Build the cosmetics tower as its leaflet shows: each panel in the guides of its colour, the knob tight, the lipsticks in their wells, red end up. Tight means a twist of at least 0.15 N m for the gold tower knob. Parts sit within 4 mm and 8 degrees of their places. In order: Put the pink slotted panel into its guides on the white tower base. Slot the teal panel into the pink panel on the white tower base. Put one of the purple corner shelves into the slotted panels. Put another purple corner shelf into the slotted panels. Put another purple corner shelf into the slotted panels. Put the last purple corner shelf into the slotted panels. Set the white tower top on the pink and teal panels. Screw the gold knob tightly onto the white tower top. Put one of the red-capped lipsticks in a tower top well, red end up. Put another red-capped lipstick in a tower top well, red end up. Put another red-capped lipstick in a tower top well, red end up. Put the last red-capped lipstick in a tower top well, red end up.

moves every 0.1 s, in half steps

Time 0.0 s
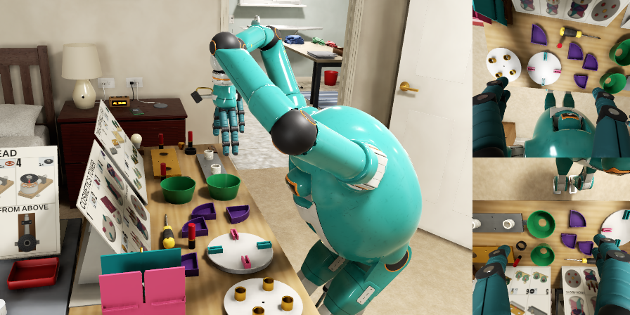C522 R500608608500600499528499404126t500425646i512574647m488574647e531549676 L495596528501600500472500596126t500575645i512426647m488426647e533571473

hold
R500494500e512488495 L502494501
R502480501499500502500e530464488 L502478501499500502500e499486502
R504462499e534446489 L504460501e505468505
R504448501499500502500e523444494 L504446501499500502500e509452507
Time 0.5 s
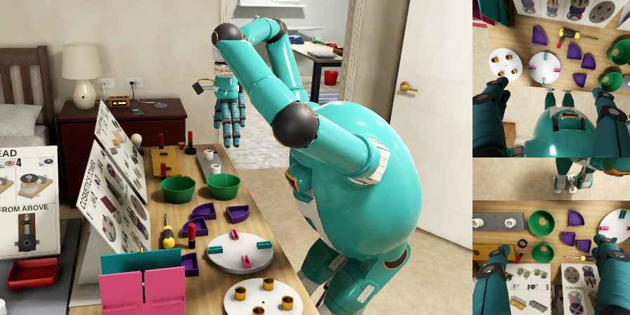C522 R501602608499600499528499404126t500425646i512574647m488574647e536542675 L496589528499600499472500596126t500575645i512426647m488426647e533567474

R502440501e511448497 L504438501499500502500e511448511
R502450501e509452498 L502448501e510454509
R502458501499500502500e506454500 L502458501e512458508
R501458498e504454499 L500460500e514458508
R500460500500500500500e501454498 L500460500e514458510
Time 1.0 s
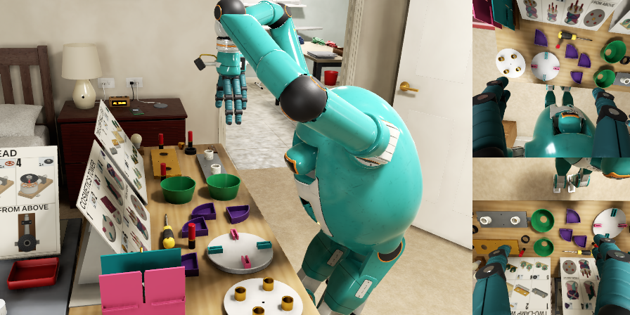C522 R501588608498600499528499404126t500425646i512574647m488574647e539529674 L497575529499600499472500596126t500575645i512426647m488426647e537554476

R498470499501500498500e497456495 L496472499e516464511
R494486498501500496500e496462493 L492490498501500498500e517472507
R492504498501500496500e492482492 L490508497501500496500
hold
hold
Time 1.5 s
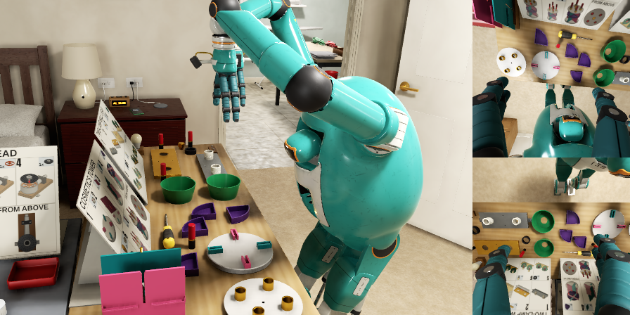C522 R500587608501600500528500404126t500425646i512574647m488574647e537522672 L495575528501600500472500596126t500575645i512426647m488426647e539549478

L501492502
hold
hold
B501504499
B502510498
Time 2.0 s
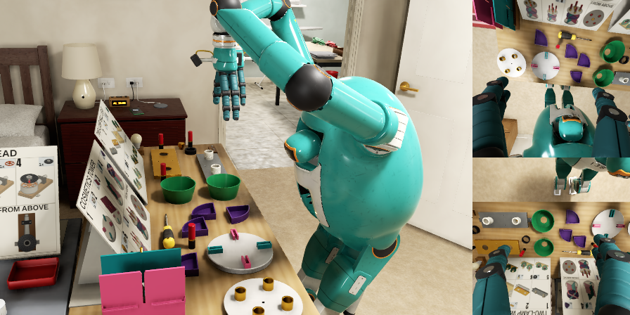C522 R500586608500600499528499404126t500425646i512574647m488574647e538522672 L495574528500600499472501596126t500575645i512426647m488426647e539549478

B502517497
B503522496
B504527495
B505531494
B506533494
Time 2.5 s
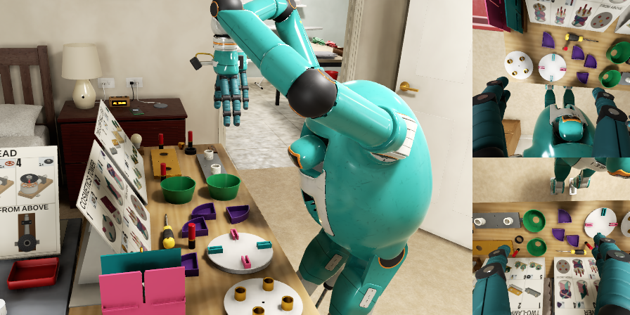C522 R503586595500600499526499403126t500425646i512574647m488574647e541522660 L496574515500600500474501597126t500575645i512426647m488426647e539549466

B506534494
B505534493
B505534493
L502498500 B505532494
B505528495
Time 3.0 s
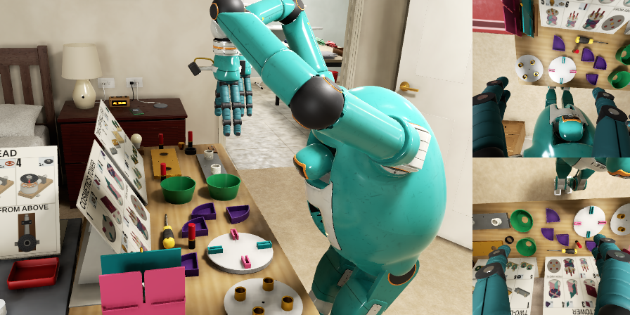C522 R505586578500600500524500403126t500425646i512574647m488574647e545522643 L497574499500600500476500597126t500575645i512426647m488426647e538549448

B504523496
B503519496
B502513497
B501507499
hold
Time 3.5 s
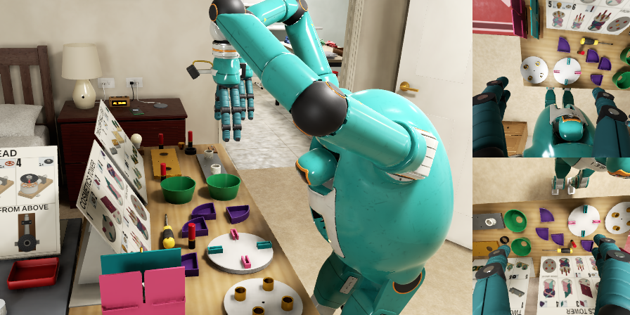C522 R506586571500600500523500403126t500425646i512574647m488574647e547522634 L497574492500600500477500597126t500575645i512426647m488426647e538549440

hold
hold
hold
hold
hold
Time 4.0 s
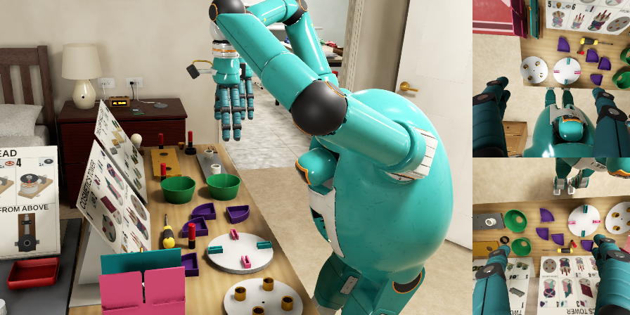C522 R506586572500600499523500403126t500425646i512574647m488574647e547522634 L497574492500600500477500597126t500575645i512426647m488426647e538549440

hold
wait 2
R498498502
R494494507500500502500
R491492514497502503500
R487488520497502505500e515502514
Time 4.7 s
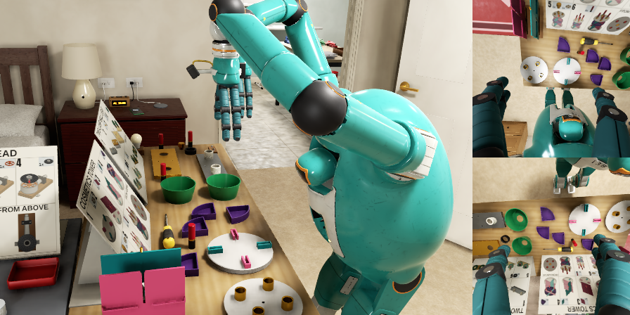C522 R505585573499600499522499403126t500425646i512574647m488574647e547522636 L497574492500600500477500597126t500575645i512426647m488426647e538549440

R486484526497504505500e519500515
R483482529497504505500e520502519
R480480536496504507500e519506523
R478478542496504509500e523510528
R479476547494504509500e524512532
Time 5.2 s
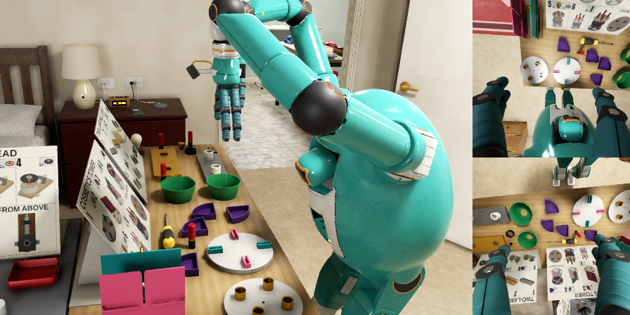C522 R499580582492600495519496402126t500425646i512574647m488574647e553524642 L497574492500600500477500597126t500575645i512426647m488426647e538549440

R478478552494504509500e523516534
R479478557492504508500e525518536
R479482559492502508500e522522538
R478482561492502508500e522526538
R480488563490502506500e518530537
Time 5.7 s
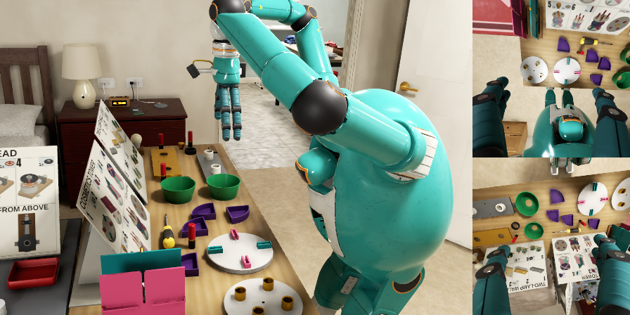C522 R494575596485598488517490402126t500425646i512574647m488574647e559530652 L497573492500600500477500597126t500575645i512426647m488426647e538548440

R480494563490500506500e514534538
R480498561490498506500e512536539
R483506558491498504500e506540536
R482512553491496504500
R479518549491492502500
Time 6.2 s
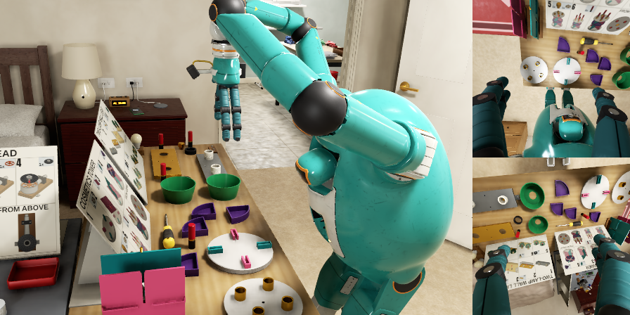C522 R488575613480595477520480404126t500425646i512574647m488574647e561541663 L497574492500600500477500597126t500575645i512426647m488426647e538549440

R478522542492490500500e488542528
R478528534492488500500e477546528
R476532525494486501500e472546523
R474536517496484499500e468540515
R474538508497482497500e463538510
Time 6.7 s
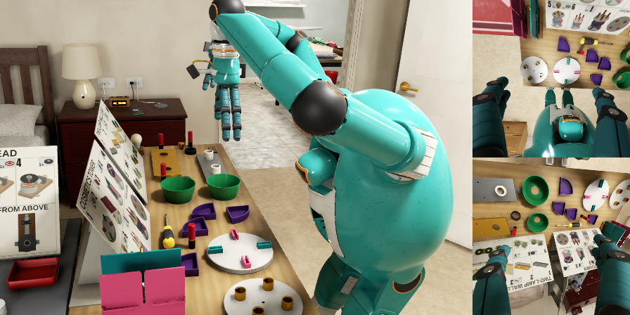C522 R481583621484593467532473409126t500425646i512574647m488574647e555553670 L497574492500600500477500597126t500575645i512426647m488426647e538549440

R473534500498480498500e462532506
R475534494502478498500e457526501
R474532488504476499500
R475530484504476499500
R475530482506476499500e458508486
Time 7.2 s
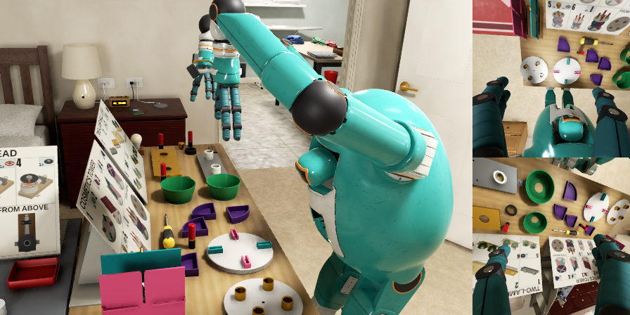C522 R474592619493594466550474418126t500425646i512574647m488574647e543560669 L497573492500600500477500597126t500575645i512426647m488426647e538549440

R478522481508476500500e460500485
R477518476510472500500e456492478
R479518477512476501500e462492479
R482512480514478501500e466488478
R483506484514478501500e468484477
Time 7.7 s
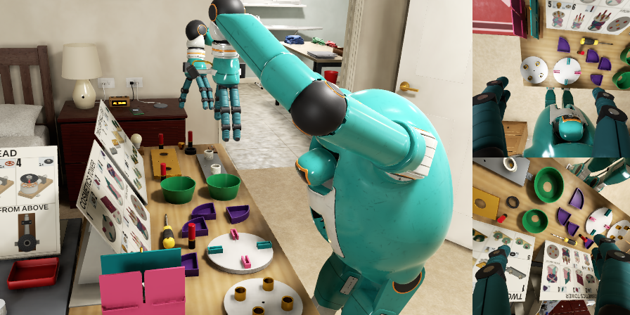C522 R469597613500597475568482429126t500425646i512574647m488574647e532559664 L497574492500600500477500597126t500575645i512426647m488426647e538549440

R485502486514480501500e472484477
R486502489514482501500e476484478
R488498491514484503500e482480480
R489494493514486503500e484480480
R491494496512488503500e488478481
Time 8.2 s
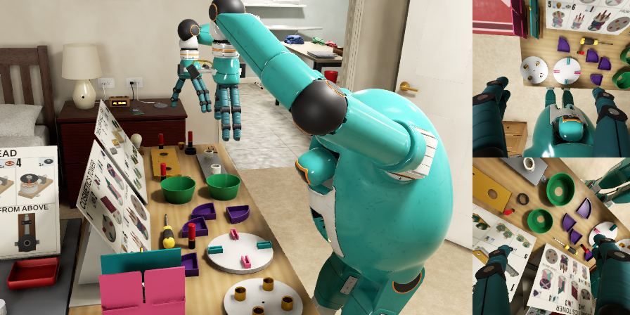C522 R465597611501599488579492439126t500425646i512574647m488574647e526554658 L497574492500600500477500597126t500575645i512426647m488426647e538548440

R493494496512490503500e491480484
R492492498512492503500e491482484
R494494501510492500500e495484487
R496494501508494502500
R498492500506496501500
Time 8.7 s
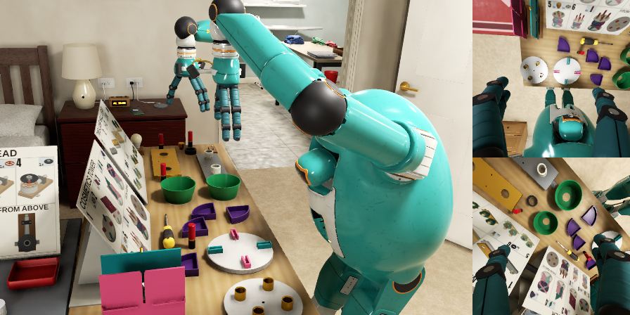C522 R463595611500600498584499446126t500425646i512574647m488574647e524549654 L497573492500600500477500597126t500575645i512426647m488426647e538548440

R498496500
R498498500502498500500
hold
hold
Rt500501500i500499500m500499500 Lt500499500i500501500m500501500
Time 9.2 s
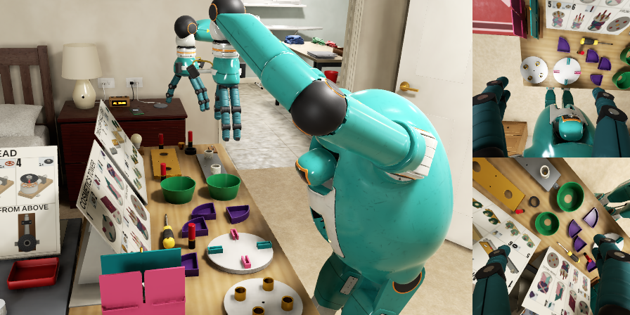C522 R463594611500600500585500447126t500425646i512574647m488574647e524549653 L497573492500600500477500597126t500575645i512426647m488426647e538549440

Rt500509500i500491500m500491500 L497504497t500491500i500509500m500509500
Rt500512500i500488500m500488500 L494508492t500488500i500512500m500512500e508496494
Rt500511500i500489500m500489500 L489516485t500489500i500511500m500511500e512490490
Rt500508499i500490499m500490499 L486520480t500492500i500511500m500511500e515488489
Rt500507500i500489500m500489500 L484524478t500493500i500511500m500511500e515492487
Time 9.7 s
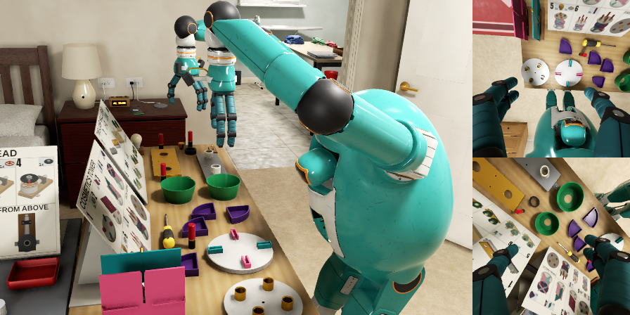C522 R463594611500600500585500447101t500440646i512558647m488558647e524549653 L494577489501600499477501597102t500561646i512442647m488442647e540547438

Rt500506500i500489500m500489500 L482522478t500494500i500511500m500511500e513494489
Rt500506500i500488500m500488500 L481524477t500494500i500511500m500511500e512492490
Rt500507500i500489500m500489500 L481526477t500494500i500511500m500511500e510494492
Rt500508500i500489500m500489500 L481522477t500493500i500511500m500511500e512492492
Rt500508500i500488500m500488500 L481524475t500492500i500511500m500511500e506500493
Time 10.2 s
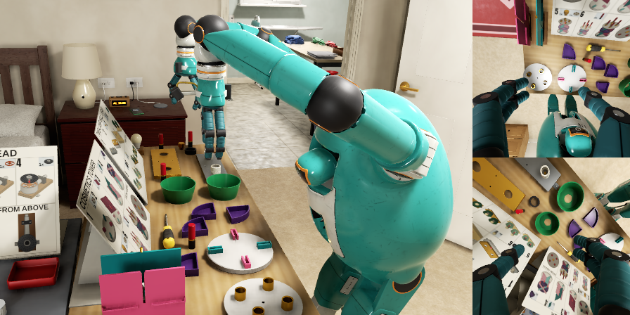C522 R463594611500600500585500447074t500450646i512541647m488541647e524549653 L489584482501600500477501597076t500551646i512458647m488458647e543545435

Rt500509500i500488500m500488500 L483526476t500491500i500512500m500512500e500510492
Rt500509500i500488500m500488500 L483526476t500491500i500512500m500512500
Rt500509500i500488500m500488500 L481526475498500500500t500491500i500512500m500512500
Rt500510500i500494500m500494500 L481524477t500491500i500511500m500511500
Rt500512500i500494500m500494500 L482524478t500489500i500506500m500506500
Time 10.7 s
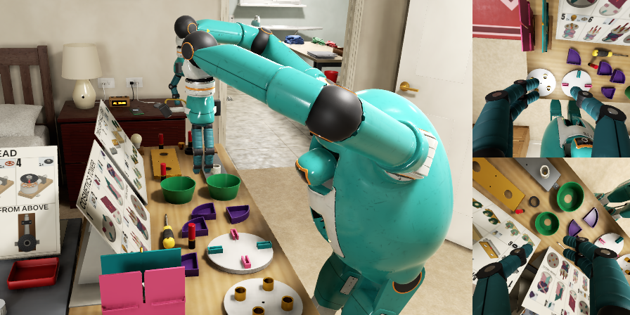C522 R463594611500600500585500447045t500463646i512526647m488526647e524549653 L484591476501600499477501597046t500538646i512475647m488475647e543549433

Rt500512500 L482524478t500488500i500505500m500505500
Rt500503499i500497499m500497499 L481526477t500487500
Rt500511497i500490497m500490497 L481526477t500496499i500505499m500505499
Rt500503499i500498499m500498499 L482524478t500488496i500510497m500510497
Rt500512497i500492498m500492498 L483526476t500497500i500499500m500499500
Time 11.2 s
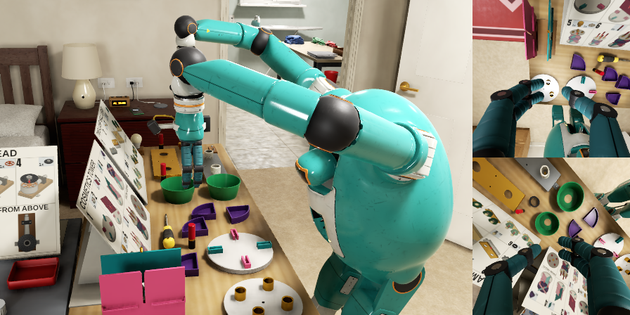C522 R463594611500600500585500447026t500476644i512519645m488519645e524549653 L479598469501600499478501597022t500522644i512483645m488483645e542553432

Rt500500501i500504501m500504501 L481526475
Rt500504500i500499500m500499500 L481524477i500495501m500495501
Rt500497502i500506502m500506502 L482524478t500501500
Rt500498501i500504501m500504501 L482524478498500502500
L481526477
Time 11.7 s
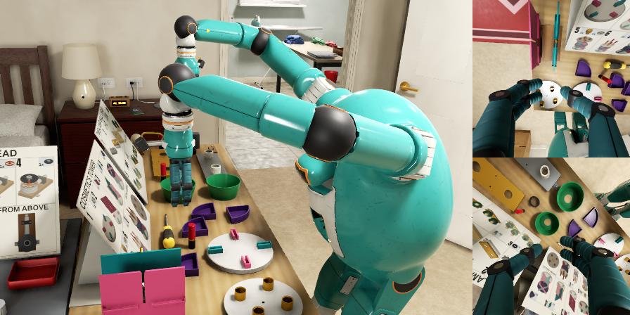C522 R463594611500600500585500447028t500477645i512522646m488522646e524549653 L474605463501600498477502597027t500523645i512478646m488478646e541557431

L481524477
L483524476
L483526476
L481526475
L481524477
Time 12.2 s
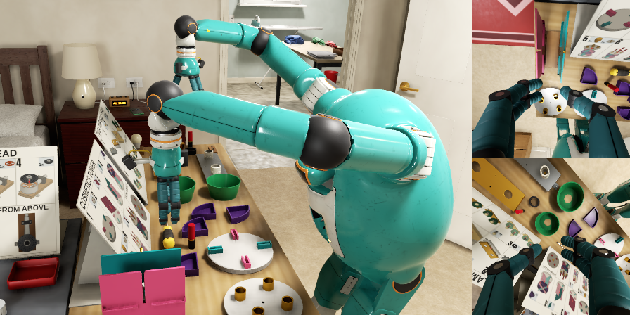C522 R463594611500600500585500447029t500477645i512523646m488523646e524549653 L469612456501600498477502597028t500523645i512478646m488478646e539561431

L482524478
L482524478
L481524477
L481526475
L481526475
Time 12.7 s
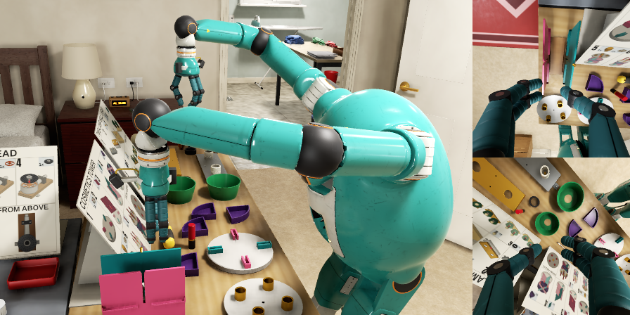C522 R463594611500600500585500447029t500477645i512523646m488523646e524549653 L464619449501600498477502597028t500523645i512478646m488478646e537565432

L482524478
L482524478
L482524478
L485524482
L490524488498498502500
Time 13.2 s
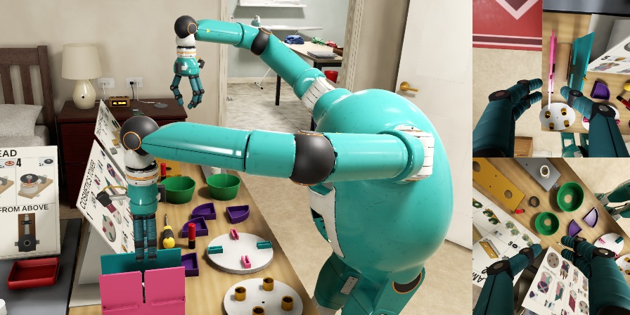C522 R463594611500600500585500447029t500477645i512523646m488523646e524549653 L460625444501600498477502597028t500523645i512478646m488478646e534569434

L495528493
L498530498500500500500
L498518500
L500506500
hold
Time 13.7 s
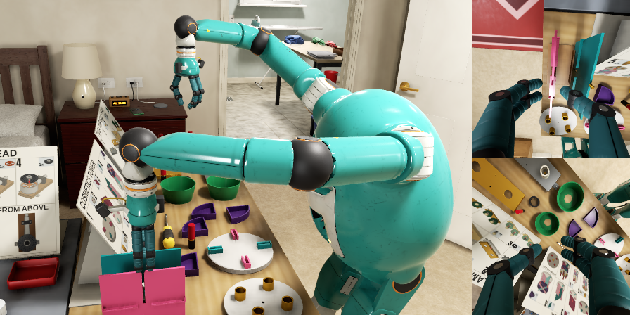C522 R463594611500600500585500447029t500477645i512523646m488523646e524549653 L460630443501600498477502597028t500523645i512478646m488478646e533572433

hold
L500506500t500496500i500504500m500504500
L498516502
L497532503498500498500t500496500i500504500m500504500
L497542503t500493498i500505499m500505499
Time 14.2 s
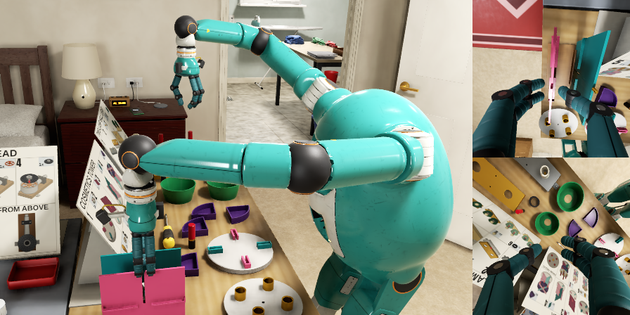C522 R463594611500600500585500447029t500477645i512523646m488523646e524549653 L459635444502600497477503597020t500519645i512482646m488482646e533573434

L498548502t500499500i500501500m500501500
L498548500500500498500t500493498i500505499m500505499
L498536502t500502501i500499500m500499500
L500522502t500499501i500503501m500503501
L500508500t500498502i500503501m500503501
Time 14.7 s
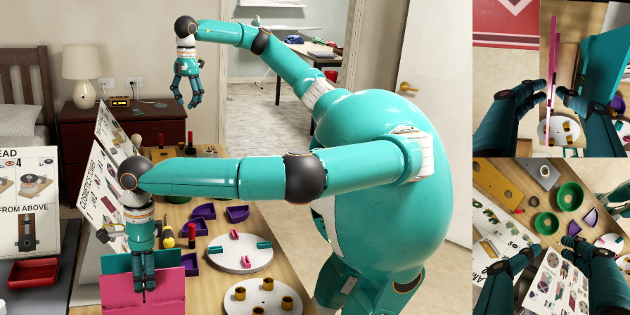C522 R463594611500600500585500447029t500477645i512523646m488523646e524549653 L459644444503600497477503597014t500516645i512485647m488485647e531579435

hold
L500500500t500495500i500505500m500505500
Lt500494500i500506500m500506500
Lt500494500
Lt500494500i500506500m500506500
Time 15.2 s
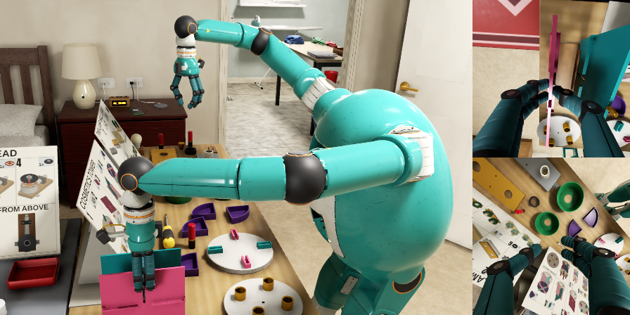C522 R463594611500600500585500447029t500477645i512523646m488523646e524549653 L459644444502600497477503597001t500509647i512491648m488491648e531579435

Lt500494497i500505498m500505498
Lt500484490i500513493m500513493
Lt500474483i500520488m500520488
L500498500t500472482i500521488m500522488
L500486500i500521488
L500472500
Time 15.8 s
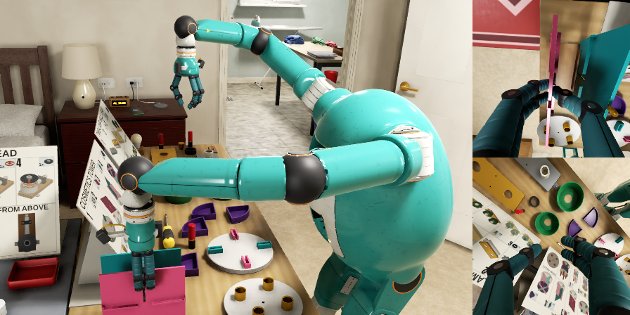C522 R463594611500600500585500447029t500477645i512523646m488523646e524549653 L459644444503600497477503597000t500507645i512493646m488493646e532579435

L500454500i500521489
L500442500e501464506
L502434502
L503426503500502500500
L504408501
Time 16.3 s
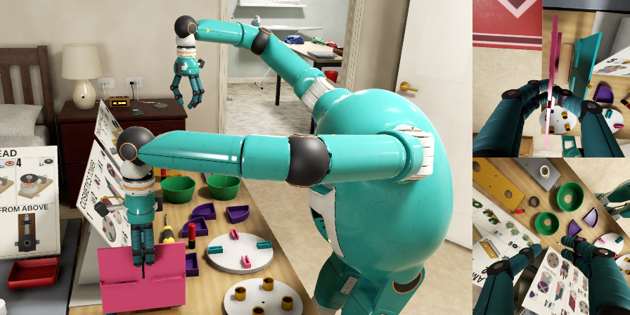C522 R463594611500600500585500447029t500477645i512523646m488523646e524549653 L459628444502600497478503597000t500507645i512493646m488493646e532570436

L504392501
L503386503500502502500
L503386503
L504392501
L503402503500500500500
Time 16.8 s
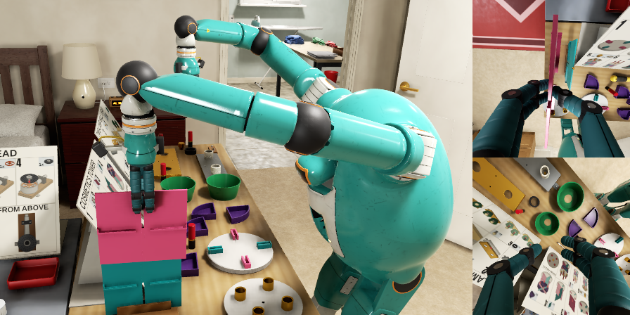C522 R463594611500600500585500447029t500477645i512523646m488523646e524549653 L460598444501600497479503598000t500507645i512493646m488493646e532557442

L503428503
L502456500500502502500
L500480498
L500494500500500500500
hold
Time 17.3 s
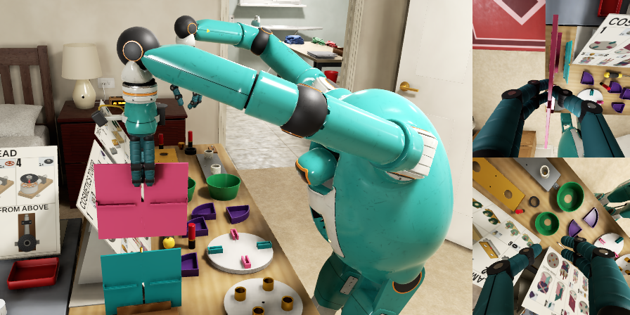C522 R463594611500600500585500447029t500477645i512523646m488523646e524549653 L461586445500600498479502598000t500507645i512493646m488493646e531552447

hold
L507508514500508500500
L518518529500516500500
R500500500 L534530549500528500500
L544540567500538500500
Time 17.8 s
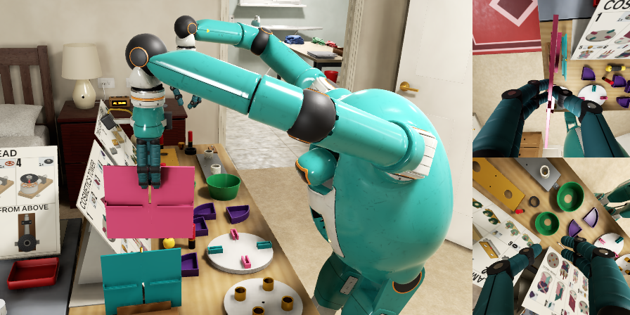C522 R463594611500600500585500447029t500477645i512523646m488523646e524549653 L464590451500600497491503600000t500507645i512493646m488493646e535553440

L553550582502546500500
L558556591502552500500
L561558594500554500500e513512476
L561558596500554500500
L563558596502554500500
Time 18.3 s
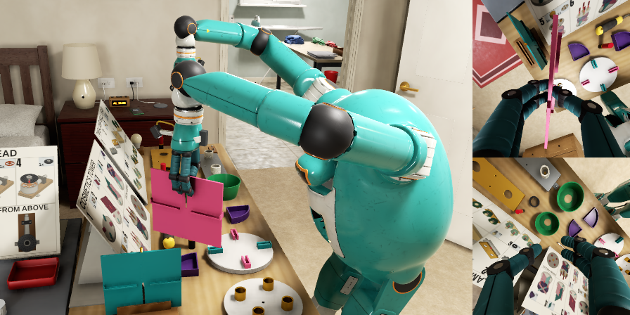C522 R463595611500600500585500447029t500477645i512523646m488523646e524549653 L480606475498600497538504592000t500507645i512493646m488493646e540557432

L561558596502554500500
L561558596500554500500
L561558596500554500500
L559558595500554500500
L561560594498554500500e464518543
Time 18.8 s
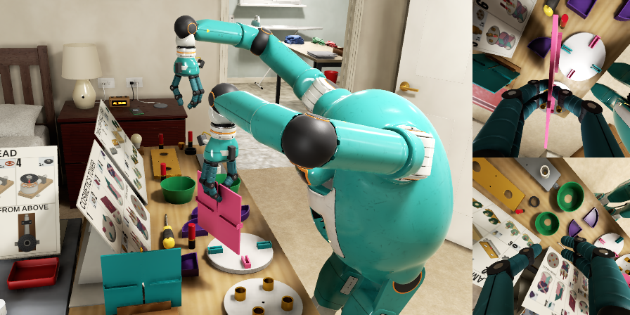C522 R463594611500600500585500447029t500477645i512523646m488523646e524549653 L496622502496600498579504561000t500507645i512493646m488493646e533563437

Re502494498 L560558591498552502500e464518551
L556554588500550502500e463522555
L546544570500540500500
L531530546500528498500
L515512524500514500500
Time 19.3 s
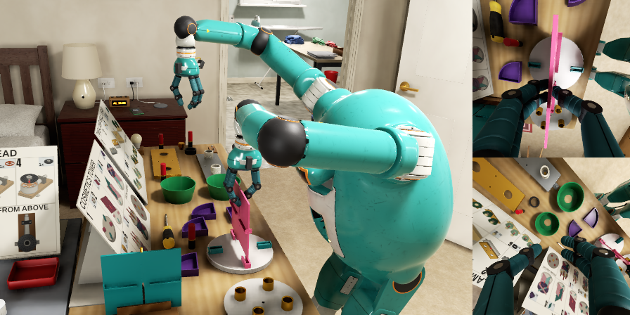C522 R463594611500600500585500447029t500477645i512523646m488523646e524548653 L509635522495600499597505525000t500507645i512493646m488493646e524568450

hold
hold
hold
L500504500
L498506498500498502500
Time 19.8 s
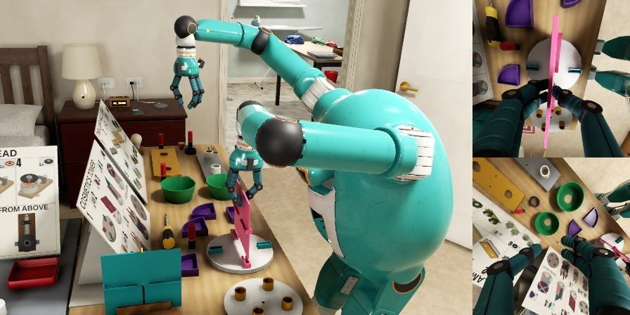C522 R463594611500600500585500447029t500477645i512523646m488523646e524548653 L509636523495600499597506523000t500507645i512493646m488493646e524568451

L501508496498498502500
L501510496498498502500
L500514498
L500514500
L500516500t500474484m500522488
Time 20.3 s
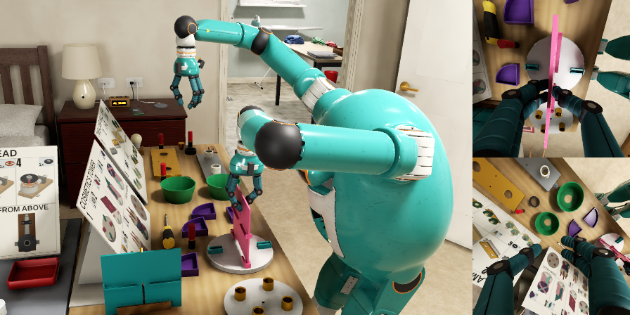C522 R463594611500600500585500447029t500477645i512523646m488523646e524548653 L509639523494600497597507525000t500507645i512493646m488493646e523570451

L500516500
L500512500
L500508500
hold
hold
Lt500480489i500516492m500517491
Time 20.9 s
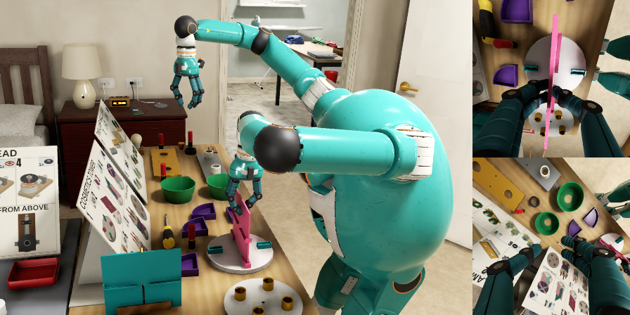C522 R463594611500600500585500447029t500477645i512523646m488523646e524548653 L509642523493600497597507525000t500508645i512493646m488492646e523572451

Lt500493497i500506498m500506498
Lt500501500i500499500m500499500
Lt500502500i500498500m500498500
L500502500t500503500i500497500m500497500
Lt500504500i500496500m500496500
Lt500509500i500491500m500492500
Li500493500
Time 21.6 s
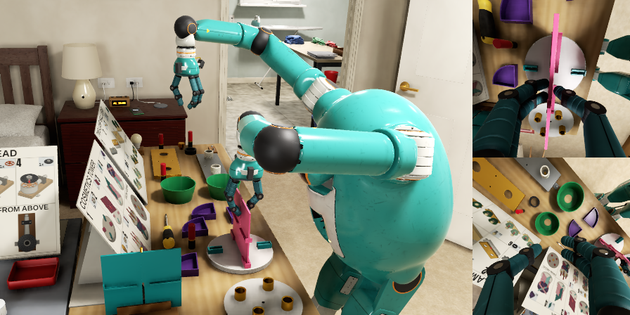C522 R463594611500600500585500447029t500477645i512523646m488523646e524548653 L509642523494600497597507525009t500514645i512487647m488487647e523572451

hold
Li500498500
L500498500i500499500
L500484500
L500468500t500504500i500495500m500496500
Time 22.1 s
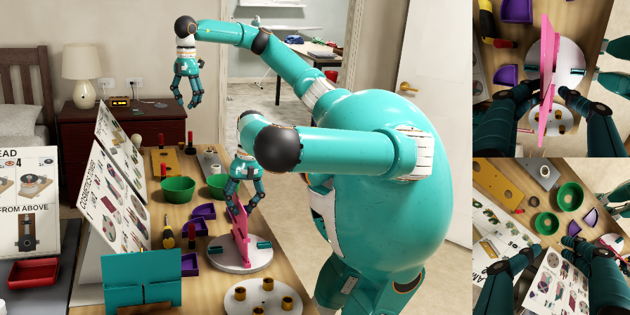C522 R463594611500600500585500447029t500477645i512523646m488523646e524548653 L510641523494600497597507525020t500519645i512482647m488482647e523571451

L500444500
L497426495500498500500
L485436482500486500500
L469462462500472500500
L448484437502454498500e524490458
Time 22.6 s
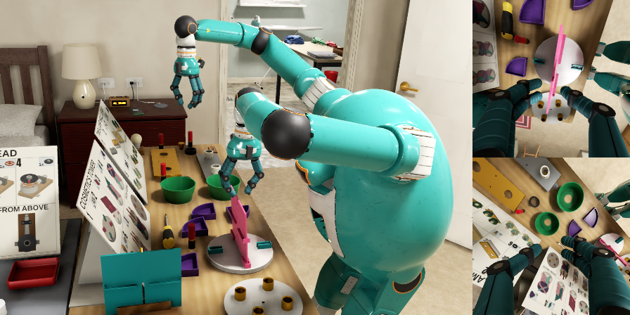C522 R463594611500600500585500447029t500477645i512523646m488523646e524548653 L506626519494600497593507535028t500523645i512478647m488478647e527563448

L432498417504438499500
L424504407504430499500
L423506405502428498500
L423504405502428498500
L423504403502428498500
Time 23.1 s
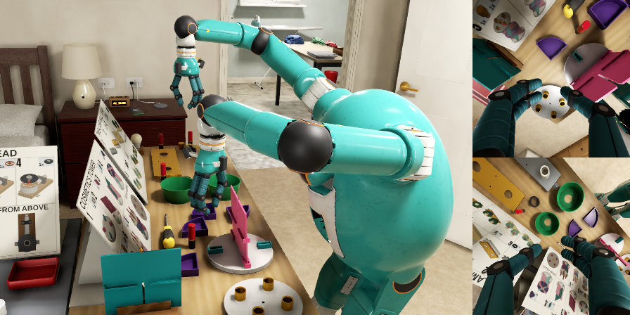C522 R463594611500600500585500447029t500477645i512523646m488523646e524548653 L487627494497600497554504584028t500523645i512478647m488478647e533565436

L421504402502428500500
L421504404500428500500
L426504408500432500500e494504507
L431504415500436500500
L448502437500452502500
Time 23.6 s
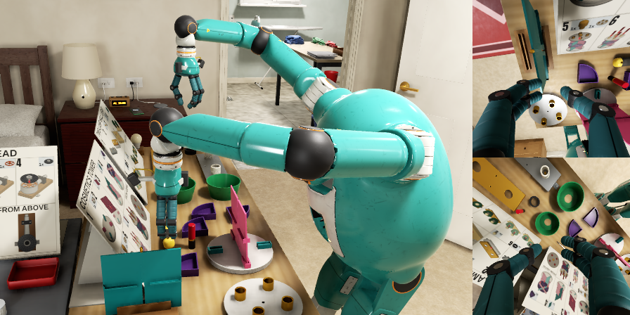C522 R463594611500600500585500447029t500477645i512523646m488523646e524548653 L467627468500600498490502600028t500523645i512478647m488478647e533567435

L468506462498470500500
L483500484
L495500497
L500500500500500502500
hold
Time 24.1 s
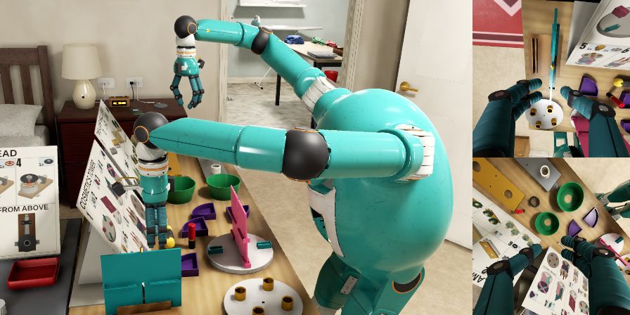C522 R463594611500600500585500447029t500477645i512523646m488523646e524548653 L462628462501600497477503597028t500523645i512478647m488478647e532569437

hold
L500508502t500496500i500504500m500504500
L500518502i500505500m500505500
L500536502498500498500t500498500i500502500m500501500
L502550502t500493498i500506498m500506498
